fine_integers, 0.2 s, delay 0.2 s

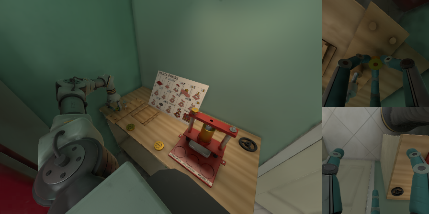R 399 -287 191, 0 0 -100, 37 93 0, 142, tips 0 -82 147, 71 41 147, -71 41 147. L 315 751 48, 0 0 -100, -94 35 0, 25, tips 0 21 146, 18 -10 146, -17 -11 146. Base. Head 44 39. Camera 87 61 595, 56 53 -64, 69 -72 0
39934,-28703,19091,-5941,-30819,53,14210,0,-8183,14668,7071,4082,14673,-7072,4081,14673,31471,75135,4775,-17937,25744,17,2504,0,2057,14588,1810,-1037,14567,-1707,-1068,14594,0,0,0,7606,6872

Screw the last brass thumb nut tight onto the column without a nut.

39901,-28742,19093,-5941,-30817,24,14210,0,-8180,14669,7067,4080,14675,-7068,4079,14675,33308,67824,15519,-16193,26923,25,960,0,360,13788,-10,73,13544,195,247,13483,0,5,-1,7601,6873
